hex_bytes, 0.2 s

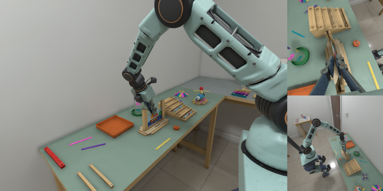R 38 373 758, 34 87 37, 74 0 -67, 9. Base. Camera 476, -1 35 94, 100 4 0

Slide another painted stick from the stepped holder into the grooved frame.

887800722800800800E33800800800
